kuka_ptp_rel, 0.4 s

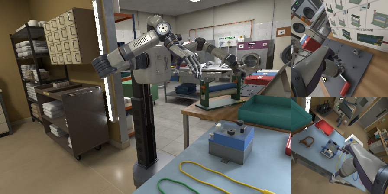R joints 88 72 -62 114 -104 86 -140, 518 -339 324, 0 0 -100, 100 0 0, 96, tips 15 -12 123, 21 106 124, 4 106 125, -13 107 122, -28 104 102. L joints -37 109 9 94 62 -53 90, 504 609 117, 0 0 -100, -53 -85 0, 5, tips 17 -33 124, 16 -61 125, 7 -45 63, -10 -43 56, -22 -42 51. Torso joints 733. Base. Camera 914 -1043 444, -66 70 -26, 74 67 -8

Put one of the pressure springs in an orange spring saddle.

L: PTP_REL {A1 10.18, A2 4.16, A3 1.61, A4 6.16, A5 6.60, A6 -11.86, A7 -0.73}
L: GRIP(0.0)
